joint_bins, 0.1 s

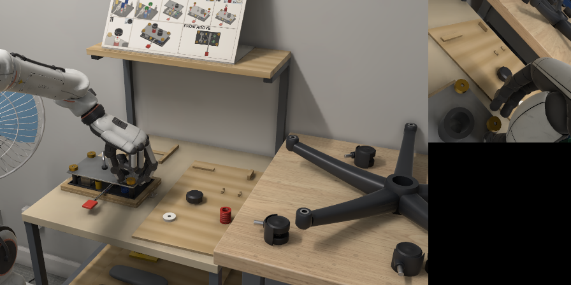R joints -10 -4 120 -62 74 77, 523 -49 80, -1 0 -100, 37 -93 0, 36, tips 22 38 177, 34 95 178, 9 95 177, -14 57 94, -31 56 84. Torso joints 342. Base. Camera -494 -786 785, 81 39 -44, 43 -90 1

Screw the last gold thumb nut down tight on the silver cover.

131 124 132 133 117 118 68 128 128 128 128 128 128 128 128 128 128 128 128 128 128 128 128 128 128 128
